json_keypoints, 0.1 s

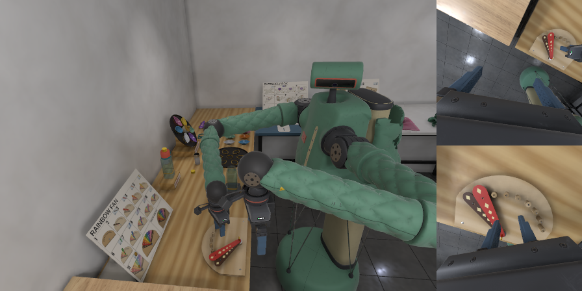R 648 318 93, 1 0 -100, 37 -93 0, 38. L 556 616 382, 0 0 -100, 0 -100 0, 110. Base. Camera 667 1115 934, -5 -88 -47, -99 9 -7
{"right": {"points": [647.2, 318.3, 212.8, 637.4, 345.5, 92.7, 658.8, 291.5, 92.8]}, "left": {"points": [556.3, 616.1, 501.6, 556.1, 551.0, 381.6, 556.1, 681.0, 381.5]}, "base": [0.0, 0.0, 0.000]}

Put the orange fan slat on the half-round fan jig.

{"right": {"points": [655.0, 254.4, 234.1, 649.2, 282.9, 114.1, 660.1, 225.9, 114.1]}, "left": {"points": [556.2, 614.9, 502.1, 556.2, 550.0, 382.1, 556.2, 680.0, 382.2]}, "base": [0.0, 0.1, 0.001]}
